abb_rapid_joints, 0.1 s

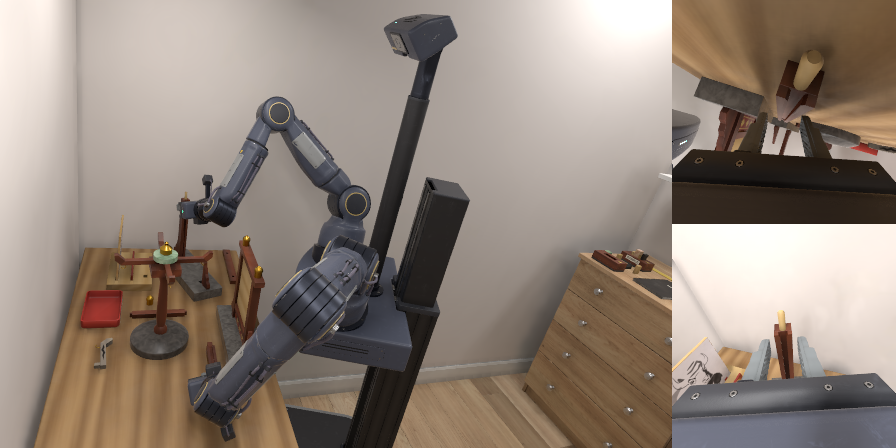R joints -18 54 3 107 -107 82 -32, 551 -203 219, 61 -71 -34, -75 -66 1, 33. L joints 73 56 21 106 17 48 -136, 312 281 30, 19 -84 -50, 91 35 -23, 41. Torso joints 570. Base. Camera 169 1124 817, -6 -92 -39, -98 -2 20
T_ROB_R: MoveAbsJ [-18.0,53.9,2.9,107.1,-106.7,82.1,-32.4], vmax, fine, tool0;
T_ROB_R: g_MoveTo 33.4;
T_ROB_L: MoveAbsJ [73.2,56.3,20.8,106.2,17.3,48.1,-135.9], vmax, fine, tool0;
T_ROB_L: g_MoveTo 40.7;
Set_torso [569.7];
Set_base [0.0,0.0,0.0];

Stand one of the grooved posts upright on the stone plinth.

T_ROB_R: MoveAbsJ [-18.6,53.3,3.3,107.5,-106.0,82.5,-32.5], vmax, fine, tool0;
T_ROB_R: g_MoveTo 40.2;
T_ROB_L: MoveAbsJ [72.9,57.2,20.7,106.2,17.2,46.9,-136.0], vmax, fine, tool0;
Set_base [-0.1,0.0,0.0];
